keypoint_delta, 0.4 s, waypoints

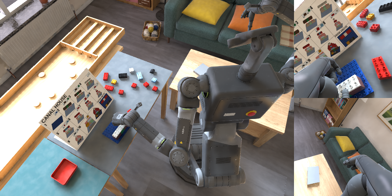R 547 785 991, 0 100 0, -5 0 100, 96, tips 15 -12 123, 21 106 124, 4 106 125, -13 107 122, -28 104 102. L -200 1136 530, 0 100 0, 86 0 -51, 24, tips 16 -20 107, 16 -74 108, 6 -44 74, -9 -40 66, -21 -39 60. Base. Camera 1207, -3 85 53, 100 4 0

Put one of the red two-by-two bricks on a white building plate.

R500500500 L499473500505500498497500503t500502500i500498500m500500500l500500500 B500500500
